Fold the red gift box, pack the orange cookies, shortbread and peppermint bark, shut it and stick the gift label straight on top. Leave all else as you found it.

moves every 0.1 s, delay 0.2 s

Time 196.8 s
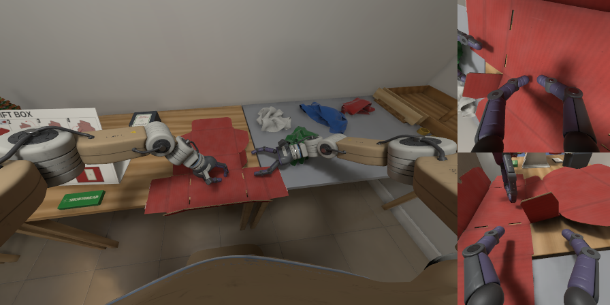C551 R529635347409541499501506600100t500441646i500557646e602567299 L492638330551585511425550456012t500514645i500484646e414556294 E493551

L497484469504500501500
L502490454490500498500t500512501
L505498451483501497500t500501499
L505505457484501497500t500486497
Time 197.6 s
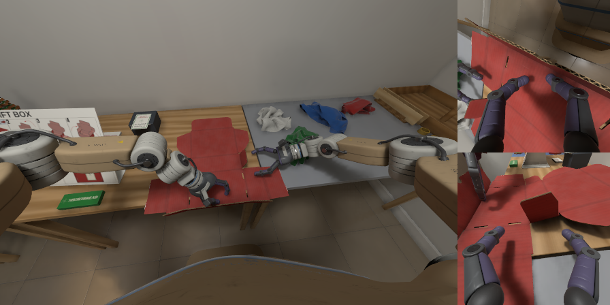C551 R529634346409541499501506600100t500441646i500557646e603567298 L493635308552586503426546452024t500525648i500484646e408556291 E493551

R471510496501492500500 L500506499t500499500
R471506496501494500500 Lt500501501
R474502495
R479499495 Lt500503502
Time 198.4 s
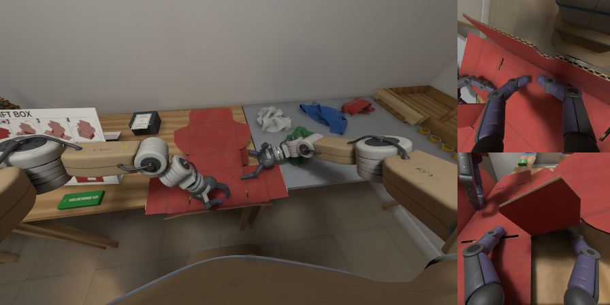C551 R513638344409540489490505599100t500441646i500557646e588571303 L494639307552586502426546451012t500513645i500484646e408559291 E493551

L496480524509500502500e501482505
L494484542516500502500t500501500e503483505
L493495547518500503500t500498499
Ri500501500 L494505542516499503500
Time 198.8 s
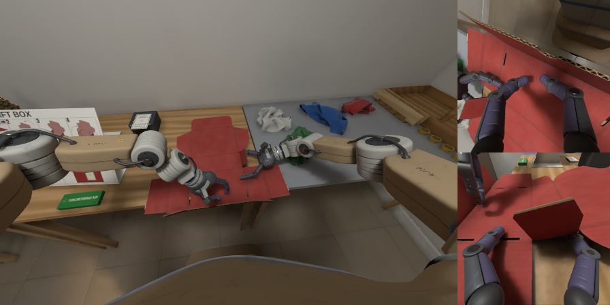C551 R513638344409541489490506599100t500441646i500558646e588571303 L493634312551586506425547454017t500519647i500484646e408554292 E493551

L496511524509499501500
L498514508504500500500
L499515500
L500513498
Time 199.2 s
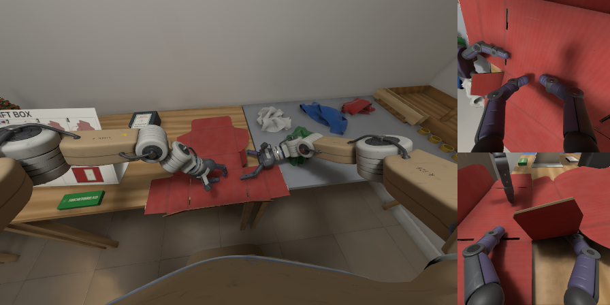C551 R513638344409541489490506599100t500441646i500558646e588571303 L491635328548585523424553463016t500517646i500484646e410554292 E493551

L500509498
Lt500507503
Ri500500501 Lt500510505
Lt500512505
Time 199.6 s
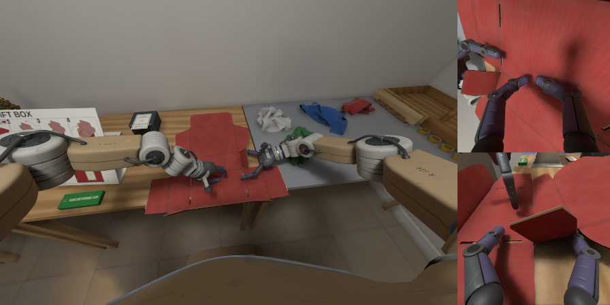C551 R513638344409541489490506599101t500441646i500559646e588571303 L491639329548584524424554464008t500509642i500484646e411557292 E493551

Ri500499501 Lt500513506
Lt500515506
Lt500516507
R500498498 Lt500517507
Ri500498500 Lt500519507
Lt500519506
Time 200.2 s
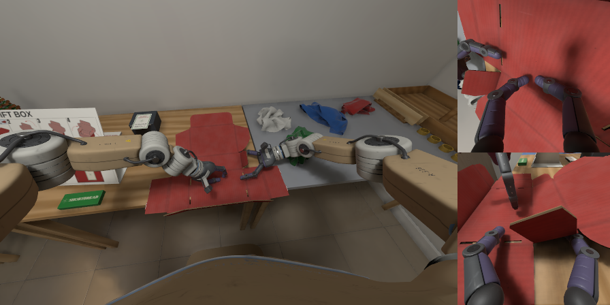C551 R513638344409541489490506599101t500441646i500559647e588571303 L491639329548584524424554464009t500510643i500484646e411557292 E493551

Lt500520506
Lt500521506
R500497495503501500500i500497500 Lt500522506
R500492489509504501500 Lt500523506
R500489485513506501500i500497500 Lt500524506
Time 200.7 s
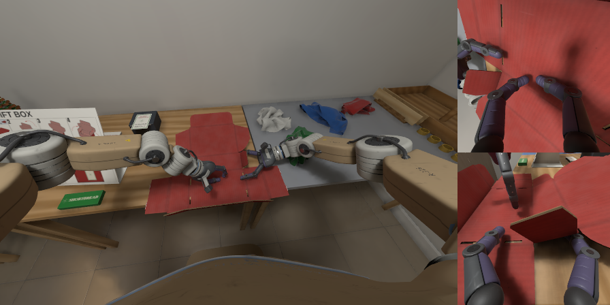C551 R513638344409541489490505599101t500441646i500559647e588571303 L491638329548584524424554464010t500512644i500484646e410557292 E493551

R499488483514506501500i500496500e534494487 Lt500524506
R499491483513506501500e527496487 Lt500524506
R499493482513506501500e523500486
R499495481512507501500i500493501e520503484 Lt500524506
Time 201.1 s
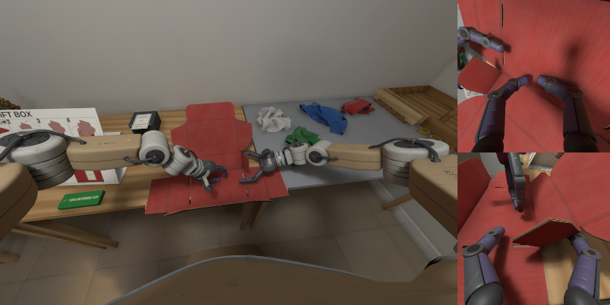C551 R513635339409541503498489599103t500441646i500561646e601569299 L491638329548584524424554464012t500513644i500484646e410556292 E493551

R499496480511507501500i500492501e517505484
R500499483511505501500i500491501e512506487 Lt500525506
R500502488512502501500
R501504494513500501500i500492501
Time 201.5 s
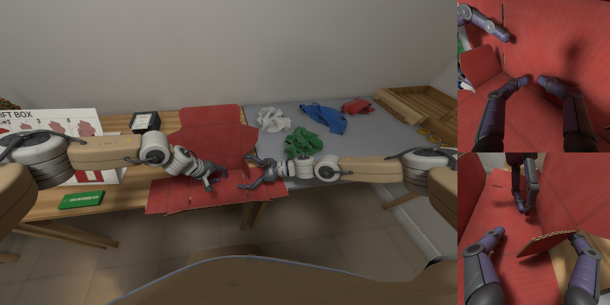C551 R512634333409539517507474596103t500441646i500561646e609569293 L491638329548584524424554464012t500514644i500484646e410557292 E493551

R500505499514500501500 Lt500525507
R500505500512500501500i500493501
Ri500493502
Rt500501501
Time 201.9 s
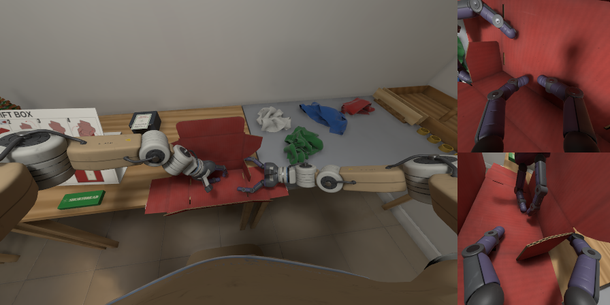C551 R512634332408533523508459591101t500441645i500559646e610572290 L491638330548584524424554464013t500514645i500484646e410556293 E493551

Ri500492502
hold
Ri500491501 L496500496503504502500t500532504i500493501
L492484494510511504500t500534503
Rt500502501 L480476491516518505500t500532502e474479496
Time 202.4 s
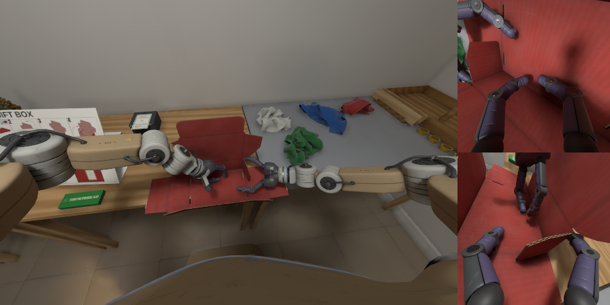C551 R512634332408532523508458591102t500441646i500559647e610573291 L491638330548584524424554464013t500514645i500484646e410556293 E493551

L467480489520522505500i500497500e461480489
L455486488522525505500t500497499
Rt500502501 L450493487522525506500t500481499
L447496487522525506500t500478498
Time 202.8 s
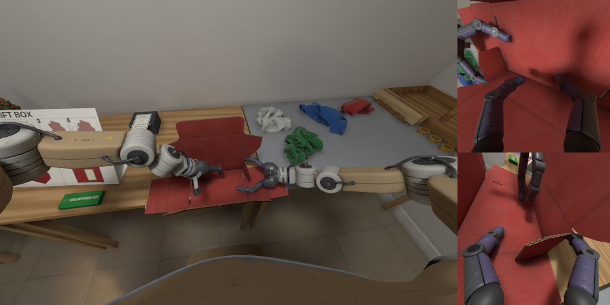C551 R512634332408532523508458590100t500441646i500558647e610573290 L484631327549582530416553492052t500547648i500478647e401550291 E493551

L448498487521524506500t500484498
L447498487522525506500e456496459
L447498487522525506500e461495457
L450498493520523505500t500499500e470494462
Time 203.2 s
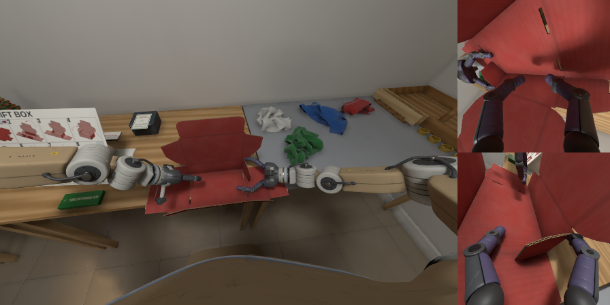C551 R512634332408532523508458590099t500442646i500558647e611573290 L463629323554576536417542537032t500527647i500477647e380548278 E493551

L451499501517519504500
L458500516512514503500
Rt500499500 L470501531507508502500
L489501540
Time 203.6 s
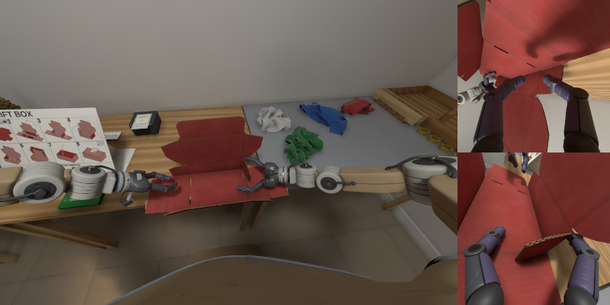C551 R512634332408532523508458590099t500442646i500558647e611573290 L443628320561569539432520570030t500524646i500477647e367545262 E493551

Ri500493501 L512501536
L528499523500500501500
L537499504
L533498486500499501500
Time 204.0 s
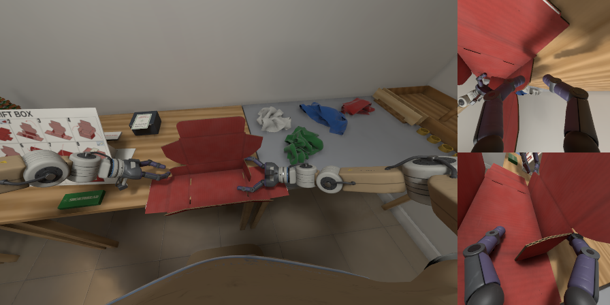C551 R513634332408532523508458590099t500442646i500558647e611573290 L437629334563568538437515576030t500524646i500477647e371546268 E493551

L518499473e497498497
Rt500499500 L510498469496494501500
L515497471488486502500
L524496477483480503500
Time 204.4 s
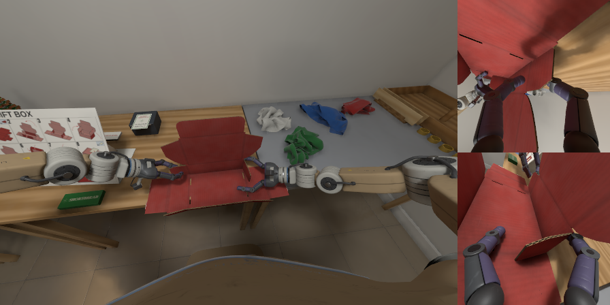C551 R512634332408532523508458590099t500442646i500558647e611573290 L449629331561569539436514576030t500524646i500477647e374547271 E493551

L533496483482477504500t500498499
L537497492483476504500t500497499
Rt500498501 L538497502484475504500
L537498511486475505500t500496499
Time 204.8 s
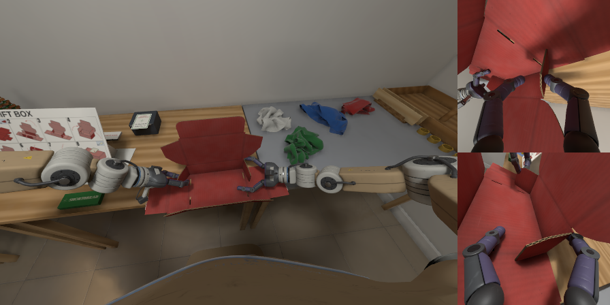C551 R512634332408532523508458590099t500442646i500558647e611573290 L457628322549578538419525554032t500526647i500477647e378544276 E493551

L535498519488476505500t500495499
Rt500498500 L527498521491481504500t500496499e555490524
L517497519495489503500e537492514
Rt500498499 L508498513
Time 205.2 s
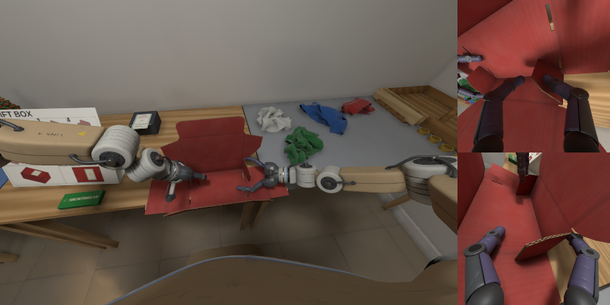C551 R512634332408532523508458590099t500442647i500558647e611572290 L471628325531588535405526518030t500524646i500477647e400541291 E493551

L503499506
L497498498497496500500
Ri500494501 L491498489492490499500
Rt500497500 L483498483490489499500t500501501
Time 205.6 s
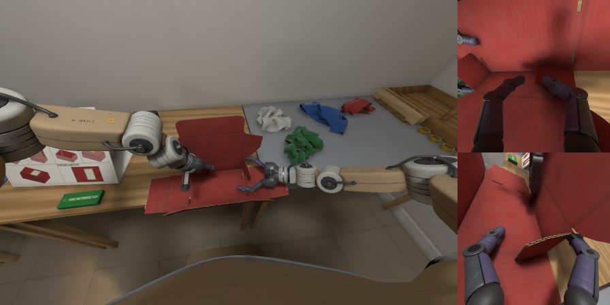C551 R512633332408532523508458590099t500442646i500558647e611572290 L475627331526591534403524508028t500522645i500477647e410538295 E493551

L474499482
L475499476499501499500t500502501
Ri500494500 L487499465504508498500
L488500458507513496500
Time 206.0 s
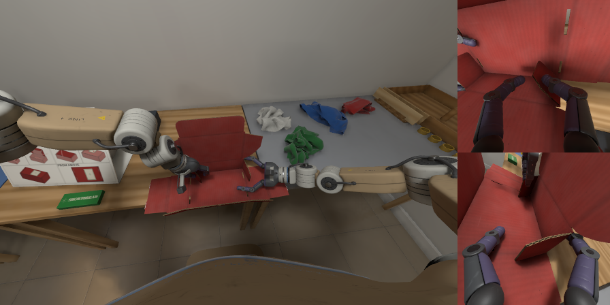C551 R512633332408531524509458590099t500442646i500558647e611572290 L469627325523593528403525494028t500522646i500477647e405538293 E493551

L475502461508516495500e448509470
L458505468508517494500
Ri500495501 L449506476508517494500
L445508480509517494500
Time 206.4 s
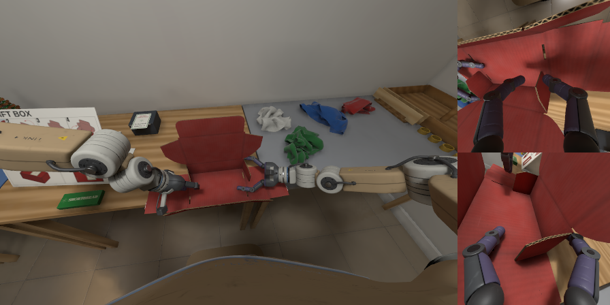C551 R512633332408531523509458590099t500442646i500558646e610573290 L462628311532590531405530511029t500523646i500477647e390541286 E493551

L445507481509517494500
L455506475508514495500
L470505463505510497500
Rt500496500 L494504459503506498500
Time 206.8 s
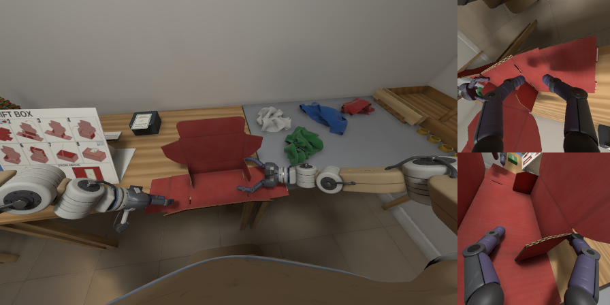C551 R512634332408532523508458590099t500442646i500558646e611573290 L442631303546583532413534536029t500523646i500477647e365546258 E493551

L517503464
L531502483e507508518
L535501507
L528500517
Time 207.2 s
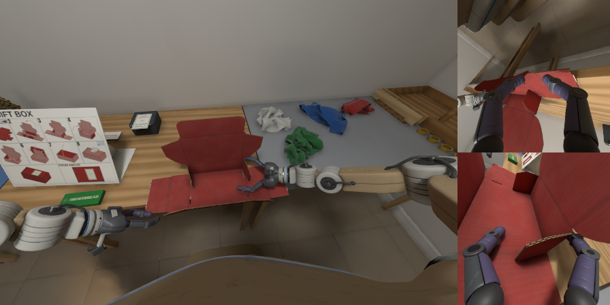C551 R513634332408532524508457590099t500442646i500558646e611573290 L437633288552579531419535547029t500523646i500477647e359548242 E493551

L514499511
Rt500496500i500495501 L504498503
hold
hold
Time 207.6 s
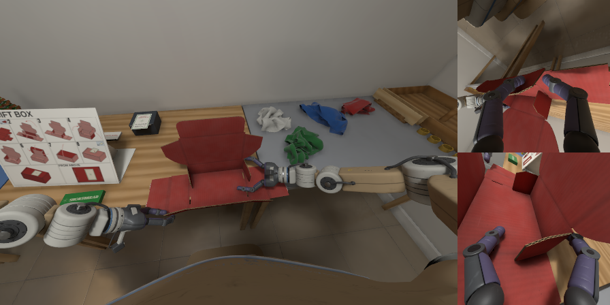C551 R512634332408532523508458590099t500442646i500558647e610573290 L447633291552580531419535547029t500523646i500477647e364550254 E493551

hold
hold
Rt500495500 L499500500
hold
hold
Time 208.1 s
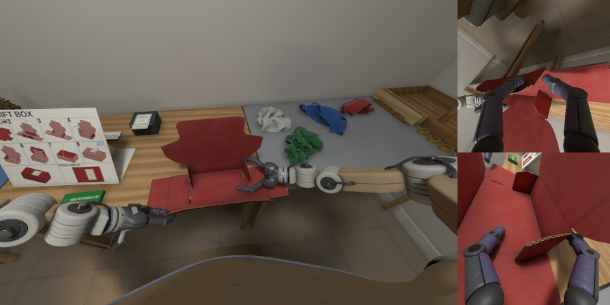C551 R512634332408532523508458590099t500442646i500558647e611573290 L448633292552579531419535547029t500523646i500477647e364550254 E493551

Rt500495499
hold
L499499502
L495496513
Ri500496501 L492493525498499500500
L497494531492496501500
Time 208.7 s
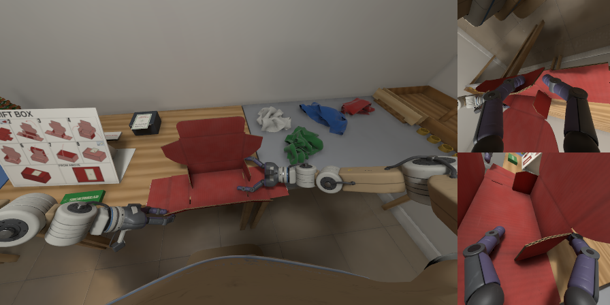C551 R512634332408532523508458590100t500442646i500558647e611573290 L447633292552579531419535547029t500523646i500477647e364550254 E493551

L506497532485492502500
L517500529482490502500
L524501524481489503500
L530502514482489504500e540492545
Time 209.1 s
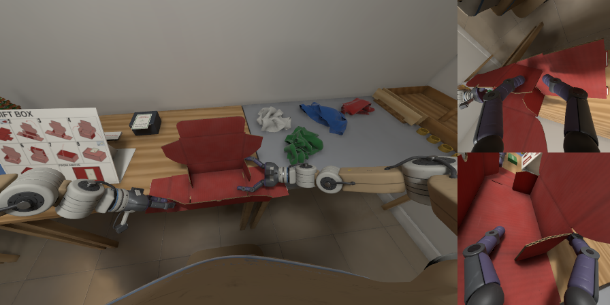C551 R512634332408532524508457590100t500442646i500558647e611573290 L446632303550583525416539538029t500523646i500477647e368546263 E493551

L533501506482488504500i500499500
L532502496484489505500i500498500
L529502489485490505500
Ri500496500 L522503487490494503500i500498500
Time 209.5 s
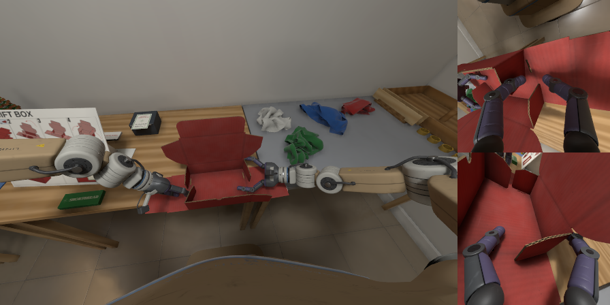C551 R512634332408532524509458590100t500442646i500558647e611573290 L457633310544589510410542514028t500523646i500479647e383544281 E493551

L515502488495497502500i500498500
Rt500495499 L507501492i500498500
L501499497500500500500
L493495504502501499500i500498501
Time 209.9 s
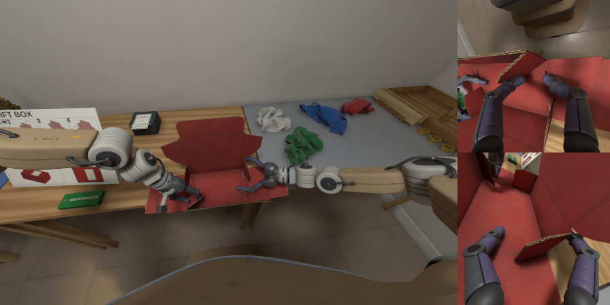C551 R512634332408532524509458590100t500442646i500558647e610573290 L466635305538592500408538499028t500523646i500478646e393545288 E493551

L486491509505503498500
L479488509509506497500
L473488507512508496500i500499500
L471490501514509496500i500500499
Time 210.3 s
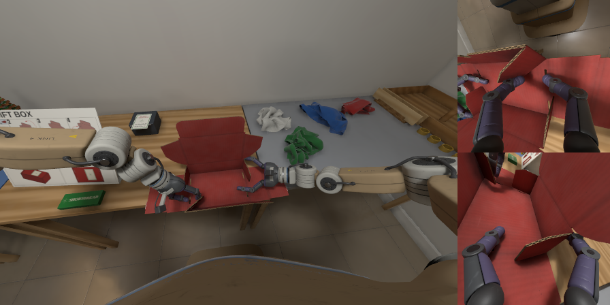C551 R512634332408532524509458590100t500442646i500558646e610573290 L464633306539592502408539501030t500523646i500476647e391544286 E493551

L473492497514509497500i500501500e468497472
L484495496509506498500i500501500e481498482
Rt500494500 Le493499493
Ri500496501
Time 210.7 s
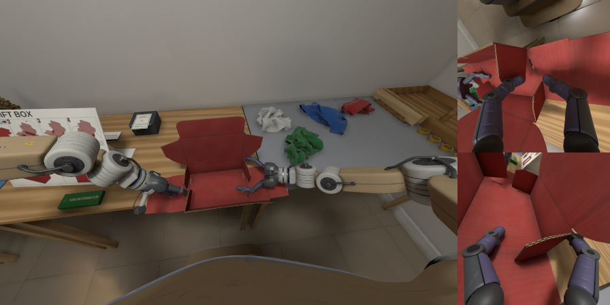C551 R512634332408532524509457590100t500442646i500558646e611573290 L454629308545588514411542520030t500523646i500476646e378542276 E493551

L500499499500500500500
hold
L498499498499498498500t500506500i500495500
L493500493495486490500t500511500i500489500
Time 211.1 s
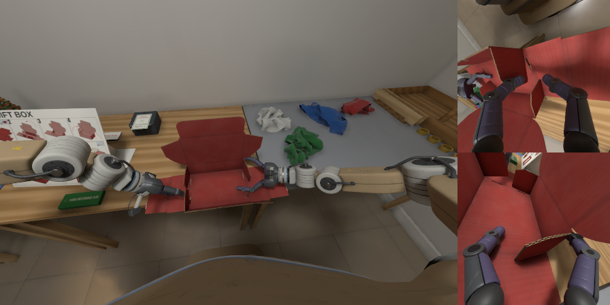C551 R512634332408532524508458590100t500442646i500558647e610573290 L452629308546587516412542523029t500523646i500477647e376542275 E493551

L486501486490472482500
L482501481487465477500
L481501480486464476500
L482501481486464476500
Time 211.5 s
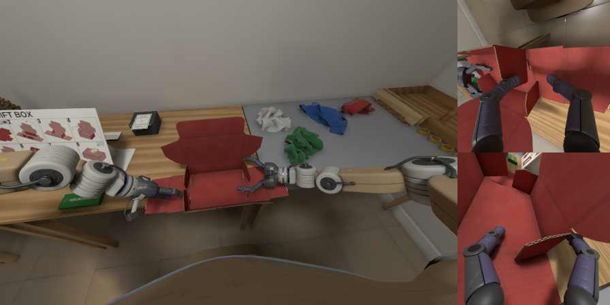C551 R512634332408532524508458590100t500441646i500558647e610573290 L450629305553582519416554503046t500532646i500469647e370545266 E493551

L483501481486464476500
L485501480487464475500
L487502480489464475500
Rt500494499 L490505480491462475500e497511472
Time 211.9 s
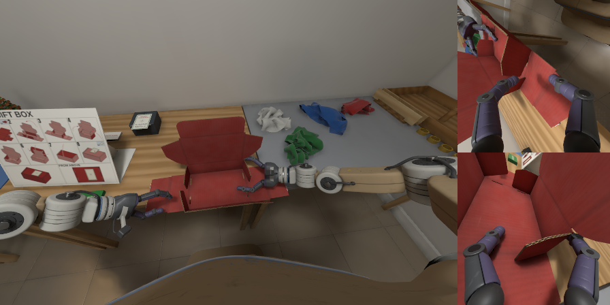C551 R512634332408532524508457590100t500442646i500558647e611573290 L443630298565568535450572453051t500534646i500466647e360551244 E493551

L494507480493462476500
L500509482496462478500
L504512481497460478500
L507515482499459479500
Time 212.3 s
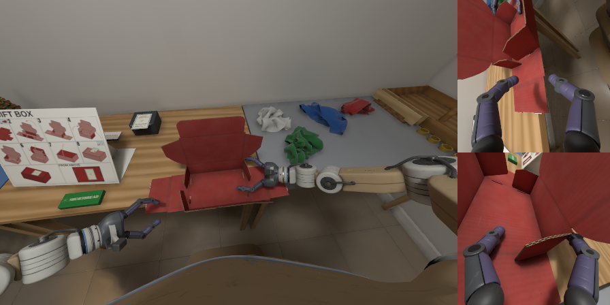C551 R512634332408532524508457590100t500442646i500558647e611573290 L439631291561552560507572430051t500534646i500466647e359555233 E493551

Ri500497500 L510518484500459479500e549581475
L513523490502459477500e563579458
L515528497504460476500e575568449
L517534508507462475500e588557453
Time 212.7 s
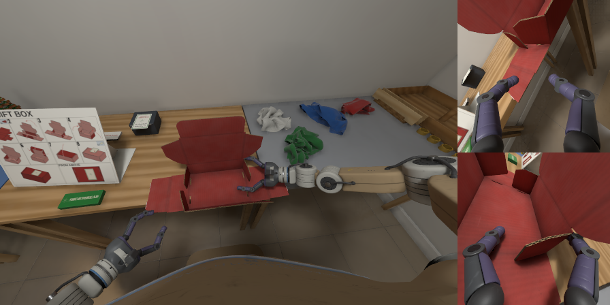C551 R512634332408532524508457590100t500441646i500558647e611573290 L440636286534540585562558448051t500534646i500466647e371581228 E493551

L516537516508465476500e594543463
L510527520506477485500e569525480
L503511523502490494500e532509495
L498498527e507502504
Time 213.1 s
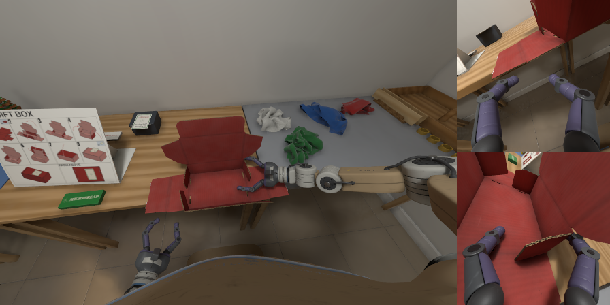C551 R512634333408532524508457590100t500442646i500558646e610573291 L444649289497526596595532494051t500534646i500466647e403604210 E493551

L497492526e498501508
Rt500493499 L499493517
hold
hold
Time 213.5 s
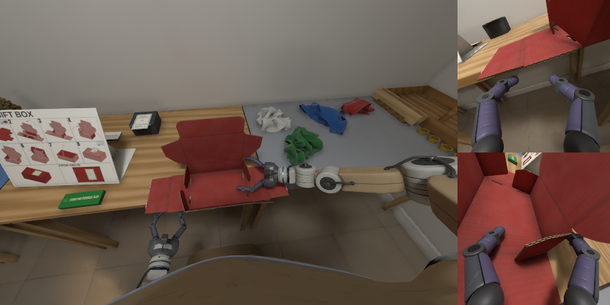C551 R512634333408532524508457590100t500442646i500558646e610573290 L444651298490525596596527503051t500534646i500466647e411607210 E493551

Ri500497501
L499498499499501501500t500502500i500498500
L497491498498507507500
L495483496496515513500t500504500i500496500
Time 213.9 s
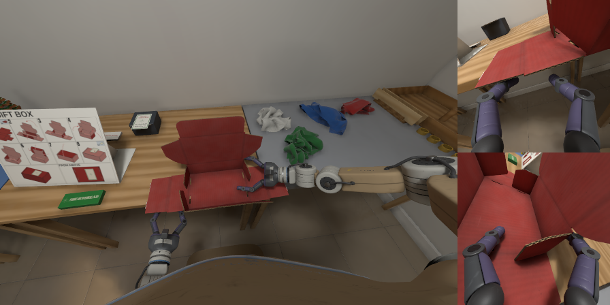C551 R512634333408532524509457590100t500441646i500558647e610573290 L444650300490525596596527503051t500534646i500466647e410607211 E493551

L494478495494524516500
L495476494493530516500i500496500
L498472494492535515500
Ri500495500 L502468495493536513500i500497500
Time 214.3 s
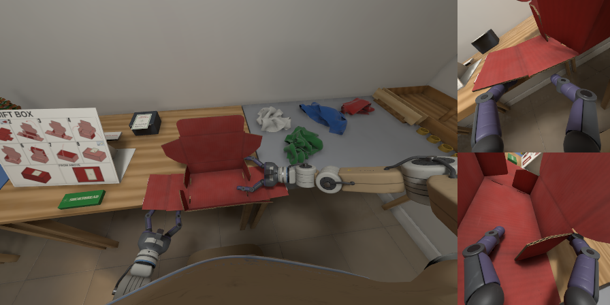C551 R512634333408532524509458590101t500441646i500559647e610573290 L443644299508532594588543478058t500538646i500463647e396602212 E493551

Rt500497500i500496501 L507466493493534509500
Rt500504501i500491501 L512467491492531506500
Rt500509501i500486502 L517472494492526503500
Rt500509501i500485502 L519476499492522502500
